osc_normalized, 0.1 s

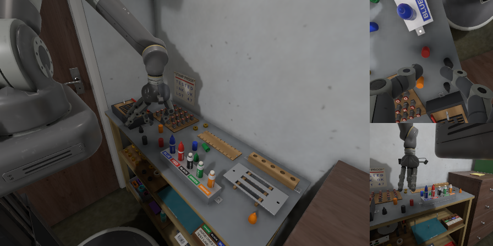R 442 140 153, -4 1 -100, -89 45 4, 29, tips 0 -27 176, 30 124 157, 0 25 178, -30 125 157. Base. Camera 80 -430 584, 57 61 -55, 74 -67 2

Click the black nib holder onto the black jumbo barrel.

[0.000, 0.131, -0.048, -0.006, 0.001, 0.057, 0.62, 0.000, 0.000, 0.000, 0.000, 0.000, 0.000, 0.000, 0.000, 0.000, 0.000, 0.000, 0.000, 0.000, 0.000, 0.000]
